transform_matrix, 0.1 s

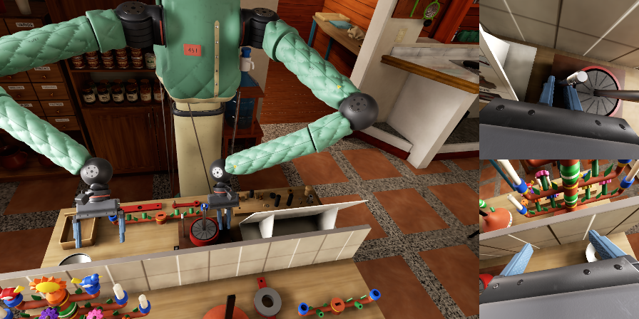R 703 -375 217, 71 0 -71, -1 -100 0, 110. L 632 20 115, 57 0 -82, 0 -100 0, 19. Base. Camera 1236 -127 975, -73 21 -65, 21 97 9
right matrix: 0.708 -0.006 0.706 0.703 -0.005 -1.000 -0.004 -0.375 0.706 -0.001 -0.708 0.217; gripper: 0.110
left matrix: 0.820 -0.003 0.572 0.632 -0.004 -1.000 0.000 0.020 0.572 -0.002 -0.820 0.115; gripper: 0.019
base: 0.000 0.000 0.000

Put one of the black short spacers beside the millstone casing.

right matrix: 0.709 0.002 0.705 0.700 0.000 -1.000 0.003 -0.369 0.705 -0.002 -0.709 0.217
left matrix: 0.820 -0.003 0.573 0.632 -0.004 -1.000 0.000 0.020 0.573 -0.003 -0.820 0.120; gripper: 0.034
